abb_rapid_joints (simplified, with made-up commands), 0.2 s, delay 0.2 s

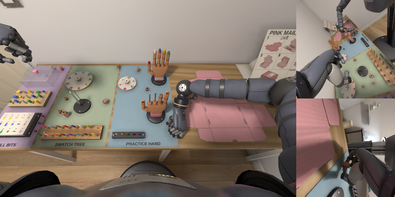R joints 73 38 -107 99 121 -79 -162, 321 -103 7, -21 53 -82, -93 -36 0, 5, tips 17 32 106, 18 62 108, 7 44 68, -10 40 61, -21 40 55. L joints 84 77 -59 87 124 -101 -64, 440 409 323, 0 0 -100, -9 100 0, 14, tips 17 -26 106, 17 -68 108, 7 -44 74, -10 -40 66, -21 -39 60. Torso joints 693. Base. Head 0 56. Camera 121 0 591, 56 0 -83, 0 -100 0
T_ROB_R: MoveAbsJ [73.0,37.5,-106.7,99.2,120.8,-79.3,-161.5], v10, fine, tool0;
T_ROB_R: g_MoveTo 5.4;
T_ROB_R: Set_thumb [17.1,32.3,106.1];
T_ROB_R: Set_index [17.9,61.8,107.7];
T_ROB_R: Set_middle [6.5,43.5,67.9];
T_ROB_R: Set_ring [-9.5,40.5,60.6];
T_ROB_R: Set_little [-21.0,40.3,54.9];
T_ROB_L: MoveAbsJ [83.6,76.8,-59.3,87.4,123.7,-100.8,-64.1], v10, fine, tool0;
T_ROB_L: g_MoveTo 14.4;
T_ROB_L: Set_thumb [17.2,-26.1,106.2];
T_ROB_L: Set_index [17.2,-67.6,107.6];
T_ROB_L: Set_middle [6.6,-43.5,74.1];
T_ROB_L: Set_ring [-9.8,-40.0,65.8];
T_ROB_L: Set_little [-21.1,-38.9,59.6];
Set_torso [693.3];
Set_base [0.0,0.0,0.0];
Set_head [-0.1,56.0];

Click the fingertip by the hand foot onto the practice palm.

T_ROB_R: MoveAbsJ [78.0,39.8,-105.0,104.4,124.2,-81.4,-157.5], v200, fine, tool0;
T_ROB_R: g_MoveTo 2.5;
T_ROB_R: Set_thumb [17.2,33.8,105.7];
T_ROB_R: Set_index [18.0,59.9,107.2];
T_ROB_R: Set_middle [6.5,43.5,67.8];
T_ROB_R: Set_ring [-9.6,40.5,60.4];
T_ROB_R: Set_little [-20.6,40.3,54.7];
T_ROB_L: MoveAbsJ [83.7,76.8,-59.3,87.4,123.7,-100.9,-64.0], v10, fine, tool0;
T_ROB_L: g_MoveTo 14.5;
T_ROB_L: Set_thumb [17.1,-26.6,106.2];
T_ROB_L: Set_index [17.1,-67.6,107.5];
T_ROB_L: Set_middle [6.6,-43.6,74.2];
T_ROB_L: Set_ring [-9.9,-39.9,65.7];
T_ROB_L: Set_little [-20.9,-38.9,59.7];
